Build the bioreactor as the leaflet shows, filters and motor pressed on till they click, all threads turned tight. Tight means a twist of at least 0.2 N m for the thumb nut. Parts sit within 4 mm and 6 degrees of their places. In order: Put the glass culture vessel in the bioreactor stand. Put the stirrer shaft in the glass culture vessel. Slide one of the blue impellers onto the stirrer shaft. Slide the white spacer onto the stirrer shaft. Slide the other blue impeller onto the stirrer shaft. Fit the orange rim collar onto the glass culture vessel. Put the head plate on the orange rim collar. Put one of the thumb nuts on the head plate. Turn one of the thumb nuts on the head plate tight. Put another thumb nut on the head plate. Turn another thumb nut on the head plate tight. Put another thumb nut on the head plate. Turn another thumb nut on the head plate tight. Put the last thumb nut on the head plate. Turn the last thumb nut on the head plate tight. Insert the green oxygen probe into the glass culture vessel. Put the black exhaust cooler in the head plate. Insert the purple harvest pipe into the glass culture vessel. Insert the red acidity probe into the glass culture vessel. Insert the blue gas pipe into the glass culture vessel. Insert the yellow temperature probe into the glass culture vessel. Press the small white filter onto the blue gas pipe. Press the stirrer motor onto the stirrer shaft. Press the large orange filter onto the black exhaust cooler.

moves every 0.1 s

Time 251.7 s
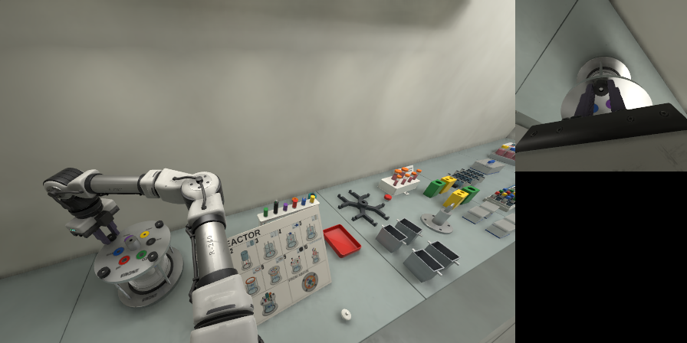C534 R372629336500600500529500596025e461574326

R500500500501556500500
R500500500501556500500e501499500
R500500500501556500500
R500500500502556500500
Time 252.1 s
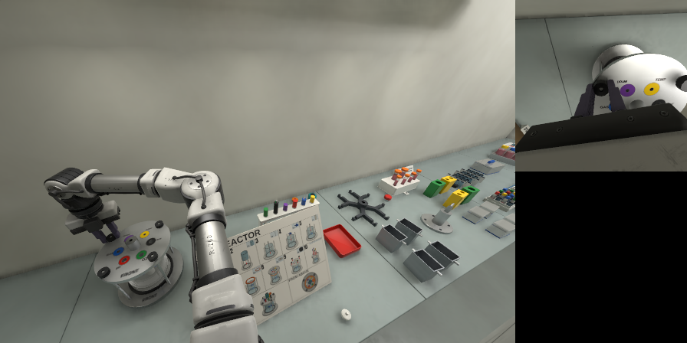C534 R372629336500600499590500544025e462573326

R500500500502557500500
R500500500501557500500
R500500500500556500500
R500500500500556500500
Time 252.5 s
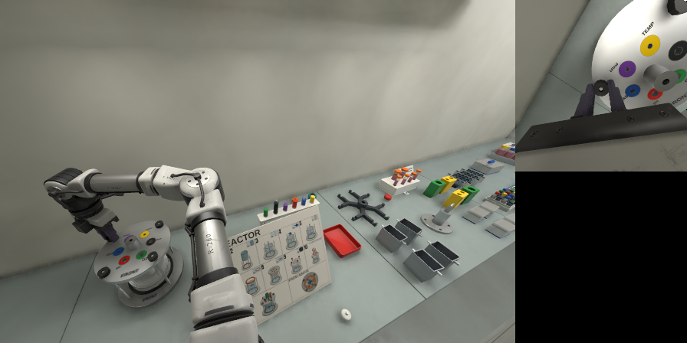C534 R372629336500600500593500462025e462570325

R500500500501557500500
R500500500501557500500
R500500500500554500511
R501500500500541500500
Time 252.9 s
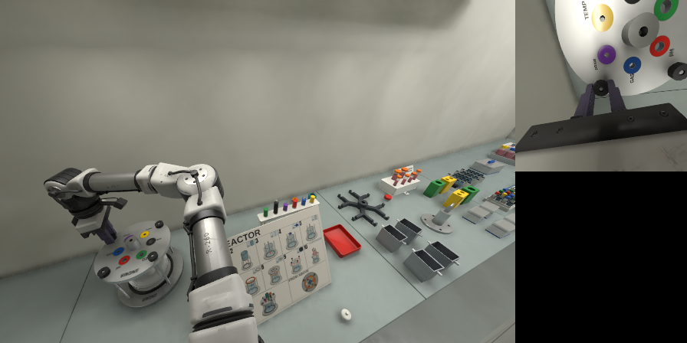C534 R372629336500600500537500407025e462567325

R501500500501524500500
R500500501500504500500
R500500501500487500500
R500501500500469500500
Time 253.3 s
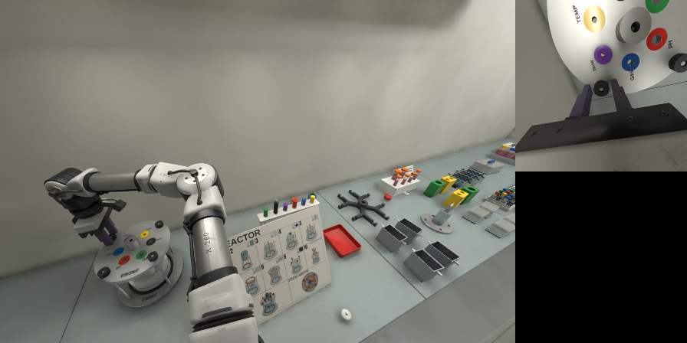C534 R372629336500600500539500408036e462567325

R500500500500455500500
R500500500499449499500
R500500500499448499500
R499500500500447500500
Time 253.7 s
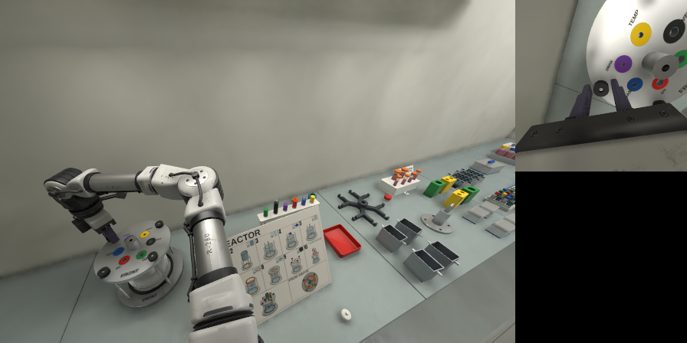C534 R372629336500600500591500459036e461569325

R500500500500447500500
R500500499500448500500e501508502
R500500500499448500500
R500500501499448500500
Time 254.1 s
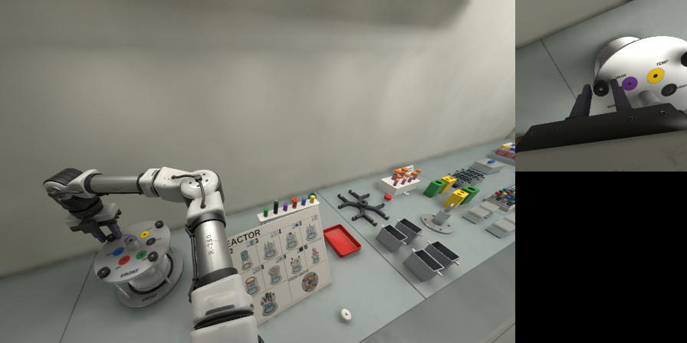C534 R372629336500600500594500535036e462572326

R500500500500448500500
R500500499500448500500
R500500500500447500500
R500500501500447500500
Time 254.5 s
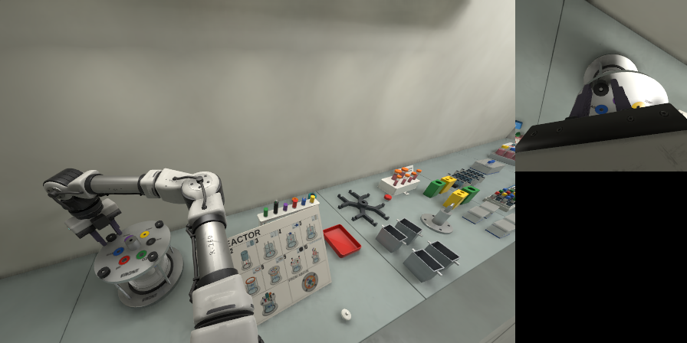C534 R372629336500600501542499591036e462573326

R500500500499448500500
R500500500499448499500
R500500500500448499500
R500500500500448500500
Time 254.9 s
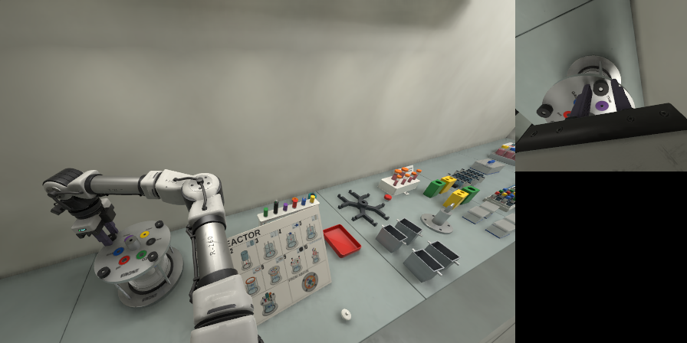C534 R372629336500600501466499594036e461575326

R500500500499448500500
R500500500499448500500
R499500500500448500500
R500500500500447500500
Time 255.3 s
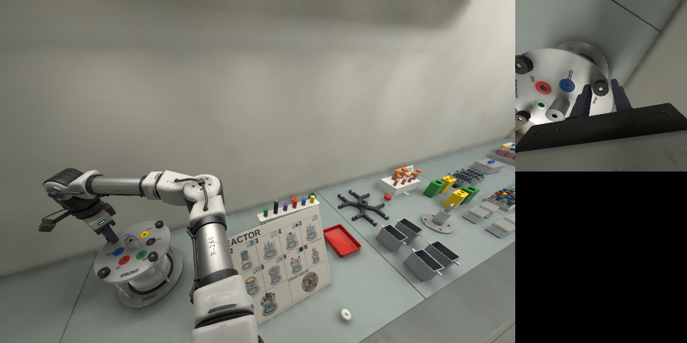C534 R372629336500600501410500544036e462576326

R500500500499447500500
R500500500499448500500
R500500500500450500485
R500500500500462499500e499505500
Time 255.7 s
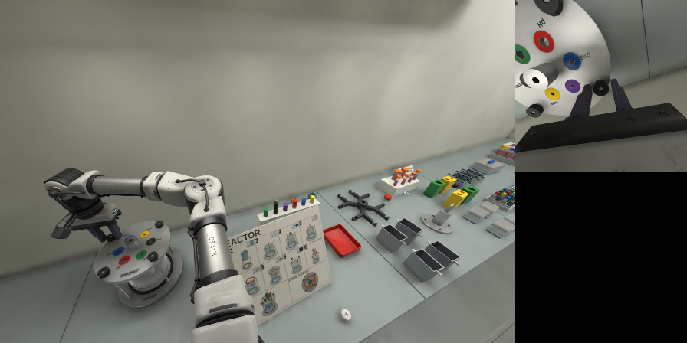C534 R372629336500600500404500471036e462577326

R500500500500475499500
R500500500500488500500
hold
hold
R500500500500500500500
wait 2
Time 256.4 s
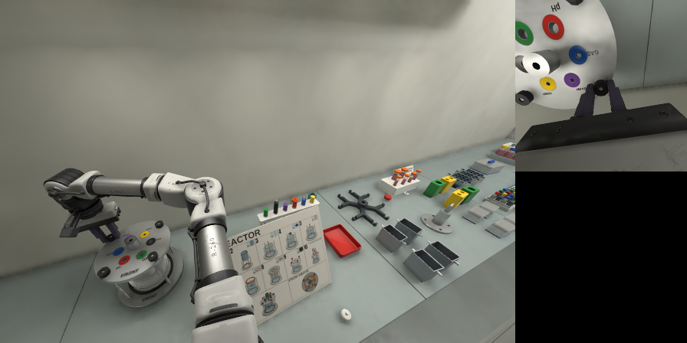C534 R372629336500600500410500456025e462578326

R500500500500508500500
R500500500500518500500
R500500500500532500500
R500500500500545500500
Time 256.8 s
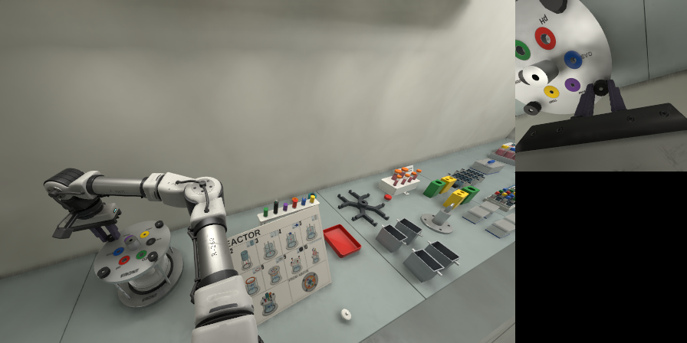C534 R372629336500600500402500481025e462578326

R500500500501552500500
R500500500501553500500
R500500500501552500500
R500500500500552500500
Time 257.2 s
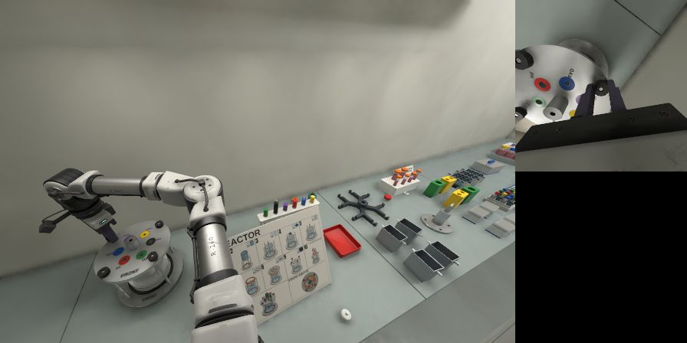C534 R372629336500600500417500555025e462576326

R500500500500553500500
R500500500501553500500
R500500500501553500500
R500500500501553500490
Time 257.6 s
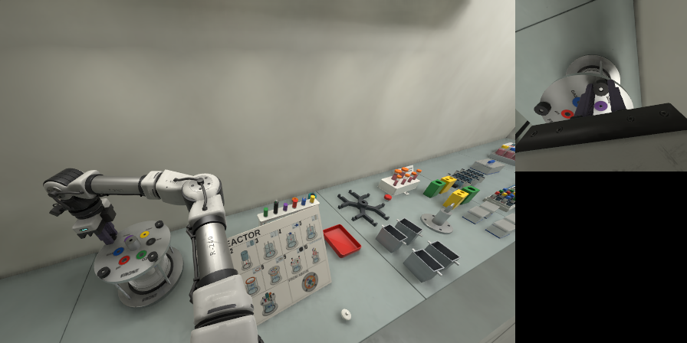C534 R372629336500600500480500598025e461575326

R500500500501553500500
R500500500501553500500
R500500500501553500500
R500500500502550500500
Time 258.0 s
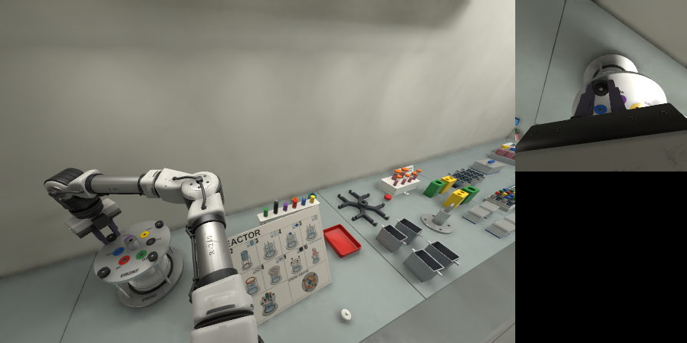C534 R372629336500600499555501583024e461573326

R500500501502539500500
R500500501501526500500e500500500
R500500501501521500500
R500500501501521500500
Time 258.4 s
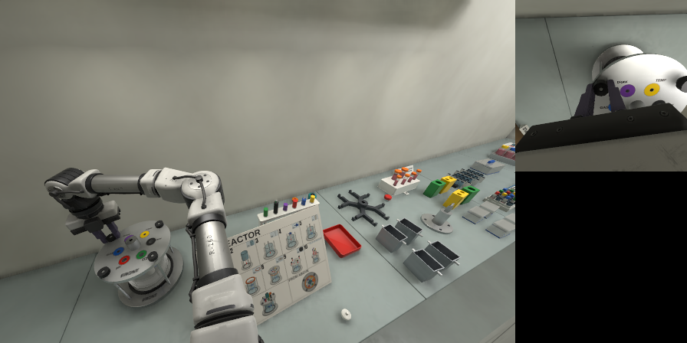C534 R372629336500600499587501550024e462573326

R500500501501521500500
R500500501501521500500
R500500501501521499500
R500500501501521499500
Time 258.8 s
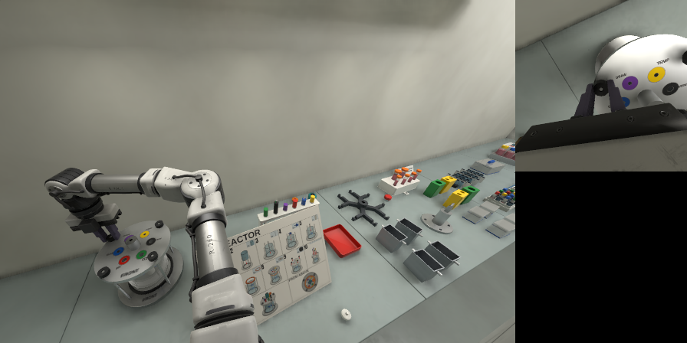C534 R372629336500600499598500521024e462572326

R500500501501521499500
R500500501501520499500
R500500501501515499500
R500500501501510500500
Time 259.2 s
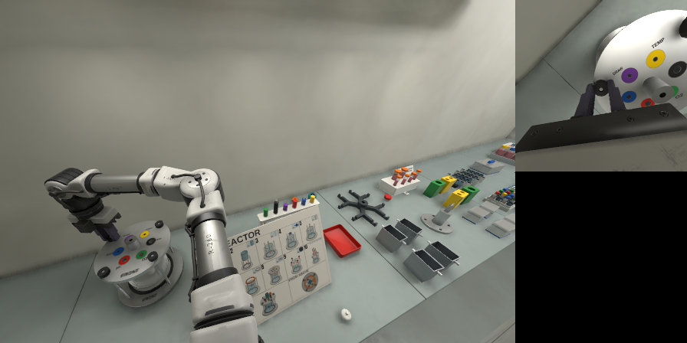C534 R372629336500600499600500494024e462571326

R500500500500498500500
hold
hold
hold
hold
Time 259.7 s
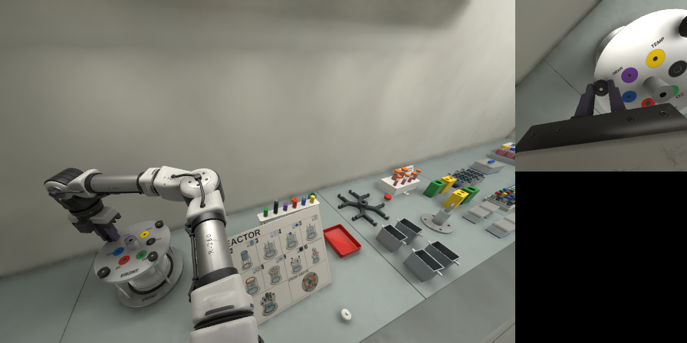C534 R372629336500600500600500495024e462571326

R500498500500506500500
R500498500500512500500
R500498500500515500500
R500498500500516500500
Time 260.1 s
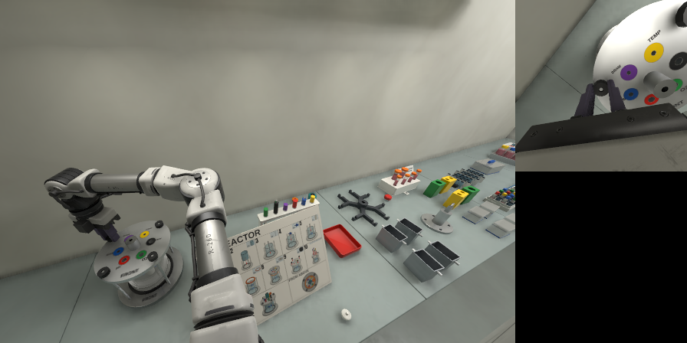C534 R372629335500600499598500482024e462571325

R500498500500516500500
R500498500500515500500
R500498500500510500500
hold
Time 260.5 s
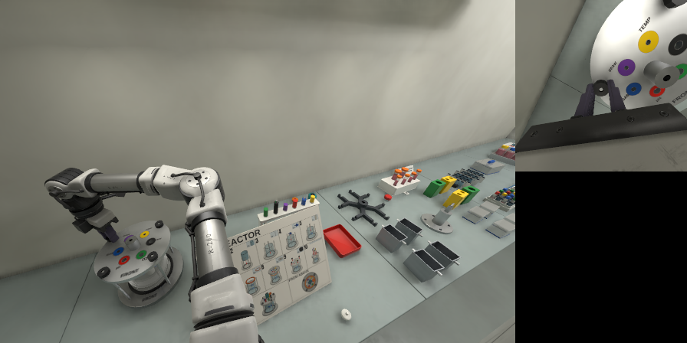C534 R372629335499600499594500465024e462570325

hold
hold
hold
R500498500500510500500
R500498500500518499500
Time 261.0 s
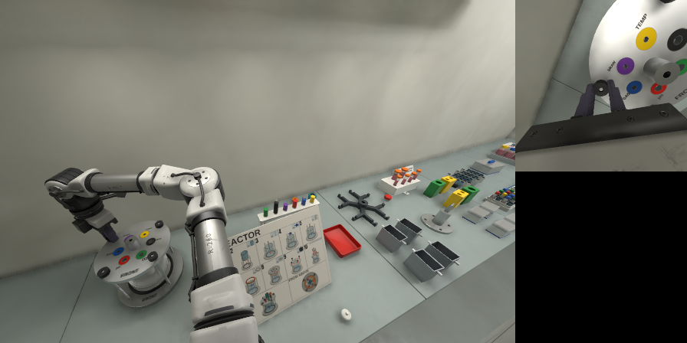C534 R372629335499600499590500457024e462570325

R500498500500522499500
R500498500500521500500
R500498500500514500500
R500498500500507500500
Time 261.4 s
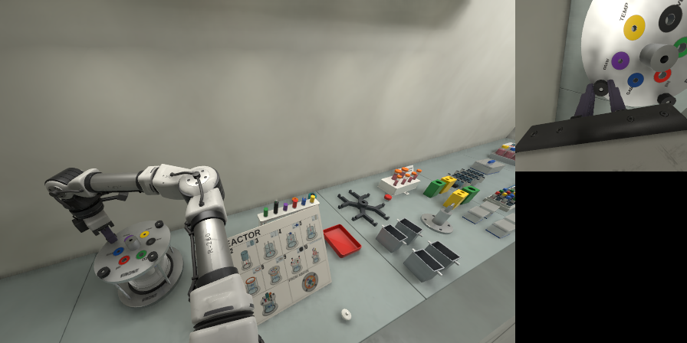C534 R372629335499600499579500439024e462569325

hold
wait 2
R500498500500503500514
hold
hold
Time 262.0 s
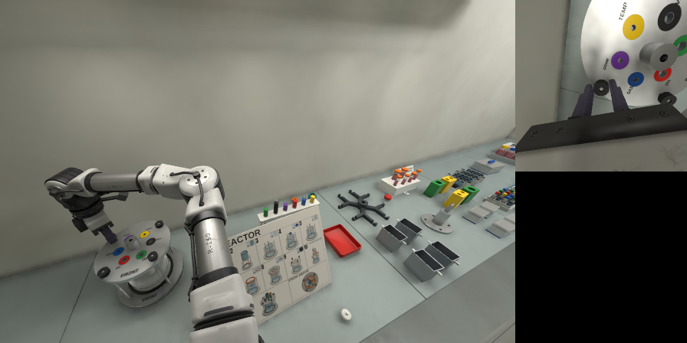C534 R372629336499600499578500438037e462569325

hold
hold
hold
R500494500
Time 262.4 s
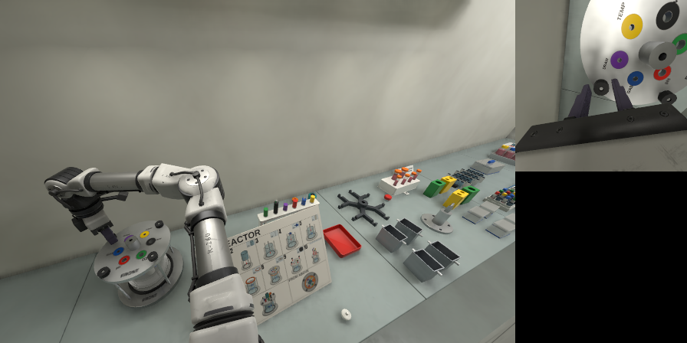C534 R372628336499600499577500437038e462569325

R500485499500498500505
R502475497500492500500
R504470494500484499500
R505474490500475499500
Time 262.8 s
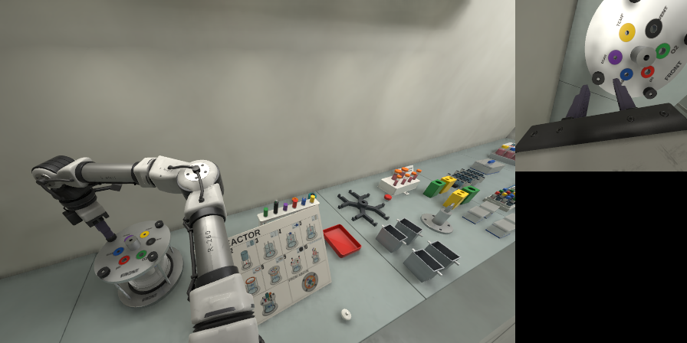C534 R373618334500600499587500451043e462564324

R506482487500467500500
R508489486500463500500
R508491485499463500500
R507492485499463500500
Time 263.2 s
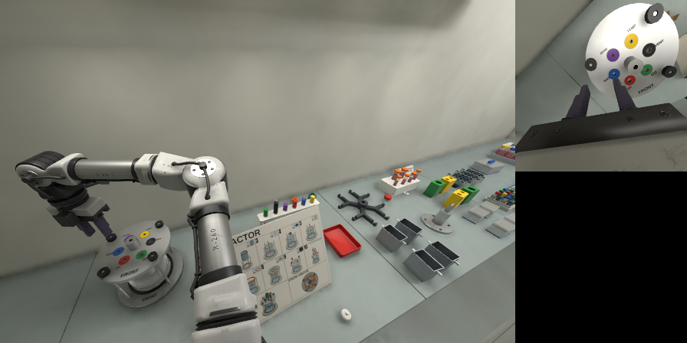C534 R376613327500600499600500502043e465562325

R507492485500462500500
R508492485500462500500
R508491486500463500500e505504503
R508491486499463500500
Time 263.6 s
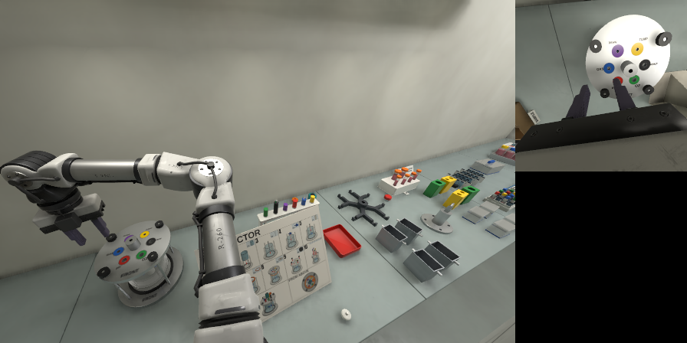C534 R380609321500600500583500555043e468563326

R507492485499462500500
R507492485500462500500
R507492485500463500500
R508494486500463500500
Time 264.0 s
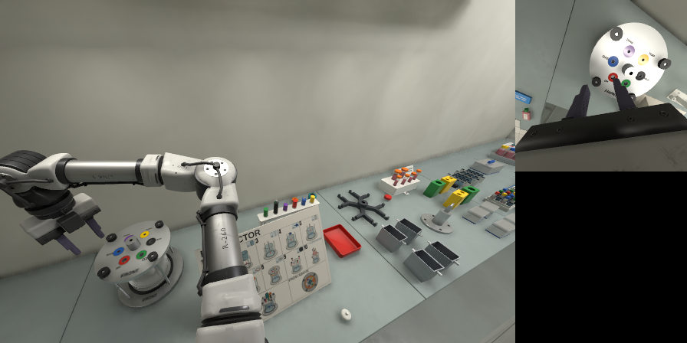C534 R383606315500600500541500591043e470563326

R508497486500463499500
R507505486500464499500
R506515486499467500500
R505524490499476500500
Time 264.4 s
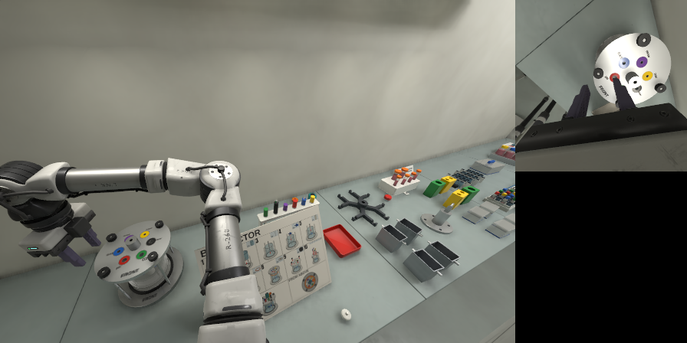C534 R386609309500600500491500600043e472567327

R503529494500485500500
R501525497500493500500
R500517499
R500509500
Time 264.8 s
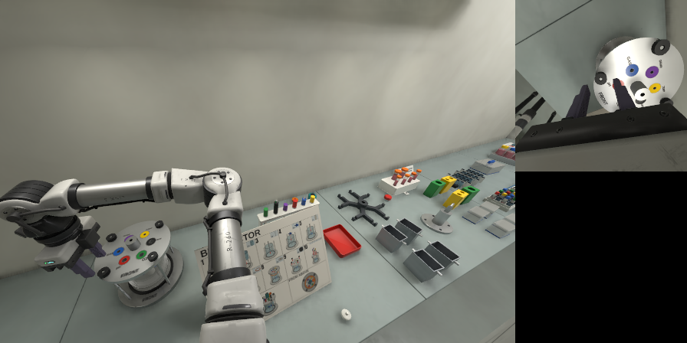C534 R386619308500600500482500598043e473572328

R501505500
R500502500
hold
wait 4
R500499500
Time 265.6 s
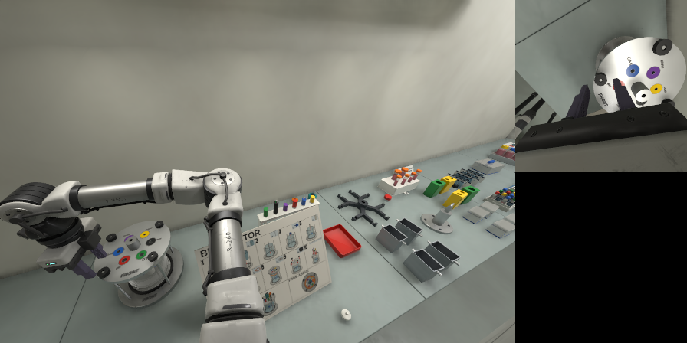C534 R386620308500600500482500598043e473573329

hold
hold
hold
R501505501
R501510501
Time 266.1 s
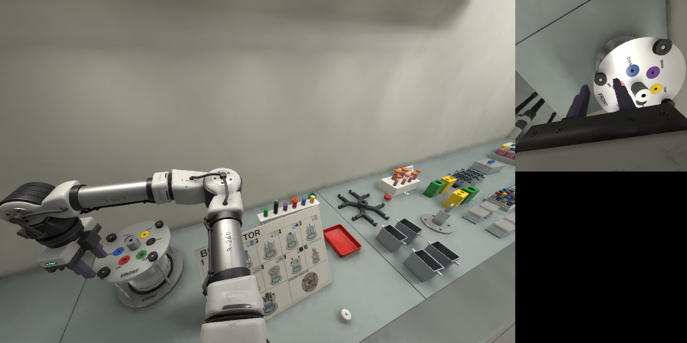C534 R386620308500600500482500598043e473573329

R501517500e502513502
R501522500
R501520500
R500513500
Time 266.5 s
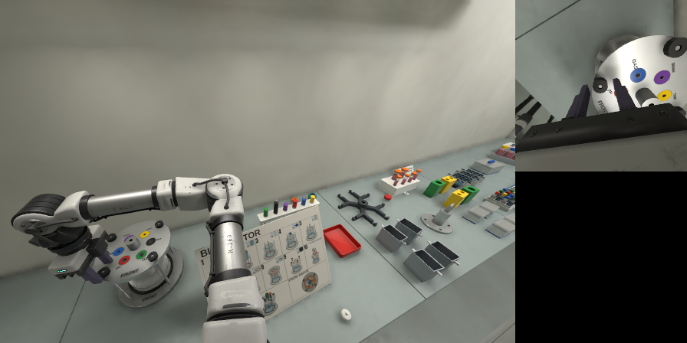C534 R387628308500600500482500598043e473578329

R500506500
hold
hold
R500500500499500501460
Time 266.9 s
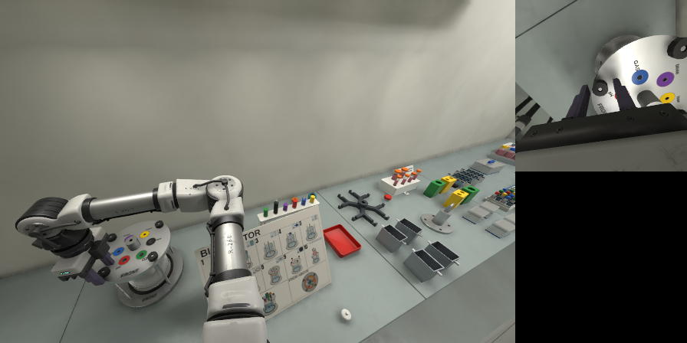C534 R387630308500600500482500598043e474579329

R500500500499500500460
R500500500500500500460
hold
hold
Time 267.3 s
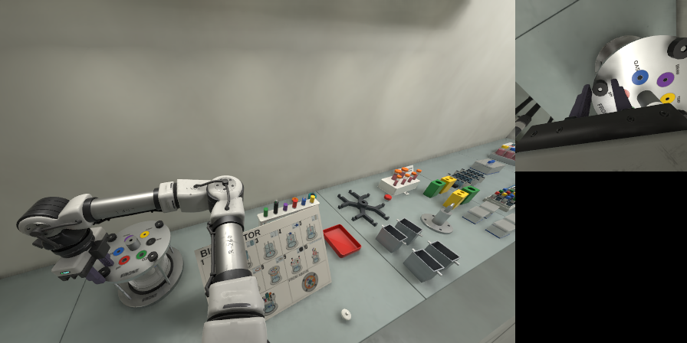C534 R387630308500600500482500598029e474579329

R500500500500500500471
hold
hold
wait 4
R500500501500509500500
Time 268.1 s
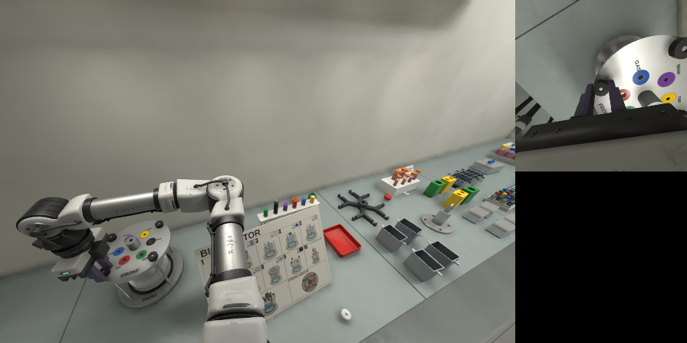C534 R387630308500600500483500599025e474579330

R500500501500518500500
R500500501500521500500
R500500501500521500500
R500500501500522500500
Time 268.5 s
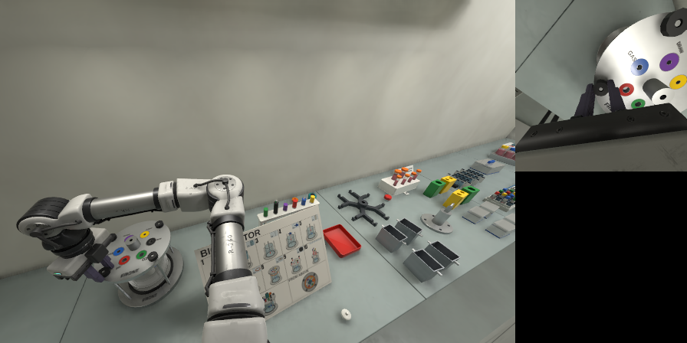C534 R387630308500600500513500599024e474578329

R500500500500500500500
hold
hold
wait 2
R500500500500500500500
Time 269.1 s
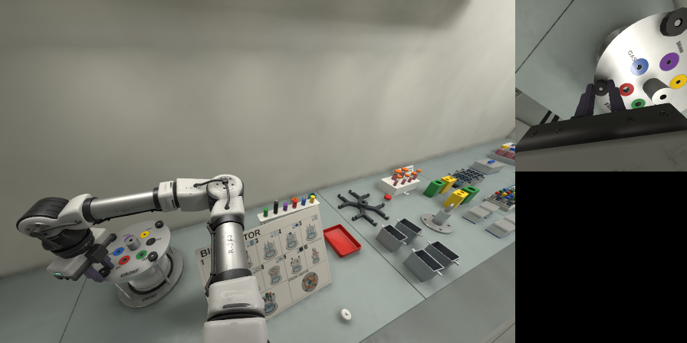C534 R387630308500600500509500600024e474578329

R500498500500506500500
R500498500500512500500
R500498500500515500500
R500498500500516500500
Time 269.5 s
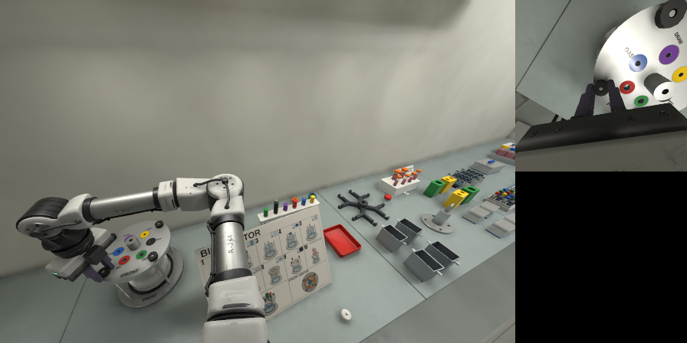C534 R387630308500600500522500598024e474577329

R500498500500516500500
R500498500500515500500
R500498501500510500500
R500498501500505500500
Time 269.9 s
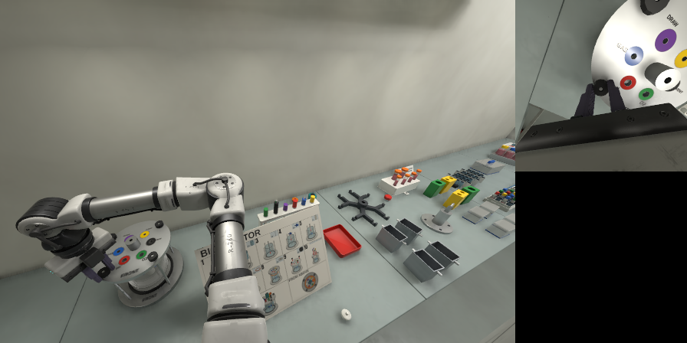C534 R387630308500600500539500592024e474577329

hold
hold
R500500500500500500500
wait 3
R500500500500500500514
hold
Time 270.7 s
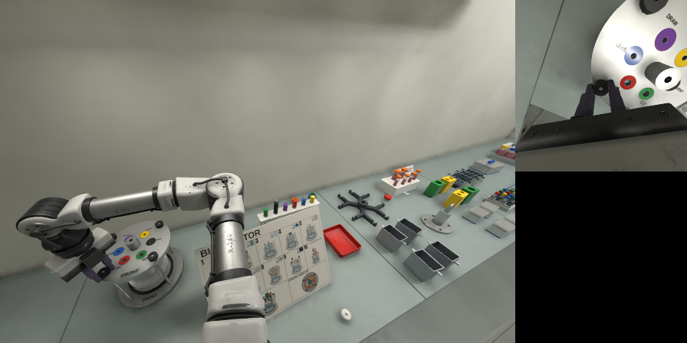C534 R387630308500600500539500592024e474577329

hold
hold
hold
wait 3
R500497500500502500500
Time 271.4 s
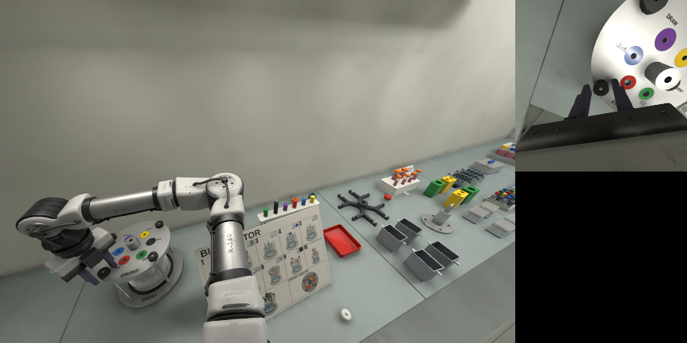C534 R387630308500600500539500592038e474577329

R500496500
hold
hold
hold
R500492500
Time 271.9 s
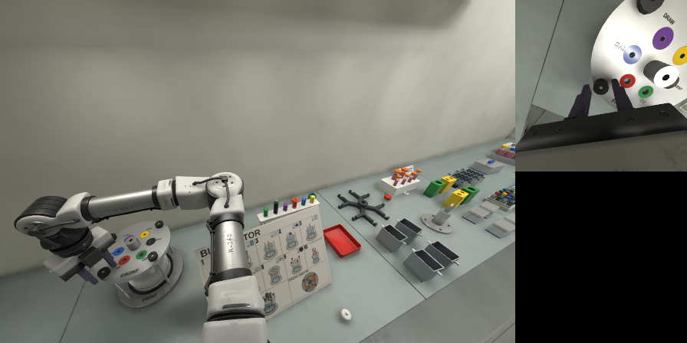C534 R387629308500600500541500591038e474576329

R501483501500500500494
R509473505
R519467510500499500500
R532472517500497500500
